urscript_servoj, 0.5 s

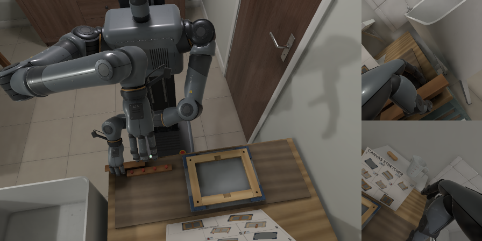R joints 97 51 -55 101 -106 97 -113, 506 4 490, 0 0 -100, 100 0 0, 96, tips 17 -13 122, 29 106 123, 6 107 125, -18 107 121. L joints 52 -3 -97 80 13 -83 114, 399 -217 32, 1 -7 -100, -100 -4 -1, 39, tips 17 -18 124, 26 -74 125, 6 -74 125, -15 -74 121. Torso joints 684. Base. Camera 808 78 1065, -52 3 -85, 10 99 -3
servoj([1.6843, 0.8931, -0.9646, 1.7562, -1.8503, 1.6992, -1.9731]) # right
rq_move(0) # right
set_thumb([0.017, -0.013, 0.122]) # right
set_index([0.029, 0.106, 0.123]) # right
set_middle([0.006, 0.107, 0.125]) # right
set_ring([-0.018, 0.107, 0.121]) # right
servoj([0.9128, -0.0462, -1.6915, 1.3929, 0.2267, -1.4441, 1.9874]) # left
rq_move(151) # left
set_thumb([0.017, -0.018, 0.124]) # left
set_index([0.026, -0.074, 0.125]) # left
set_middle([0.006, -0.074, 0.125]) # left
set_ring([-0.015, -0.074, 0.121]) # left
set_torso([0.684])
set_base([0.000, 0.000, 0.0000])

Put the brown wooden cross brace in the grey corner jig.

servoj([0.9092, -0.0499, -1.6972, 1.3793, 0.2248, -1.4325, 1.9901]) # left
rq_move(222) # left
set_thumb([0.017, -0.027, 0.124]) # left
set_index([0.026, -0.064, 0.125]) # left
set_middle([0.006, -0.064, 0.125]) # left
set_ring([-0.014, -0.063, 0.121]) # left
set_base([0.000, 0.000, -0.0005])
